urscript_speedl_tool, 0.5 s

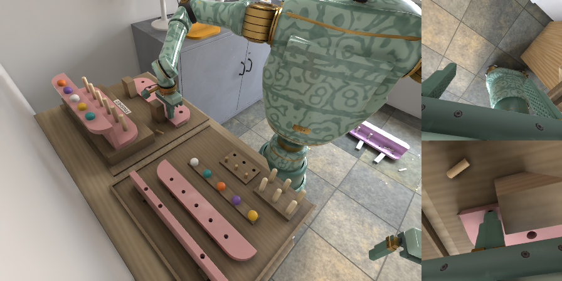R -137 599 685, 0 100 1, -69 0 72, 0. L 454 527 120, 0 100 0, -91 0 42, 110. Base. Camera 638, 3 74 68, 100 -5 0

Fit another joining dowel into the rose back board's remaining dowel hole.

speedl(in_tool([0.003, 0.000, -0.005, 0.00, 0.00, 0.00]), a=5) # right
rq_move(243) # right
speedl(in_tool([0.000, 0.000, 0.000, 0.00, 0.00, 0.00]), a=5) # left
rq_move(0) # left
set_base([0.000, 0.000, 0.000])
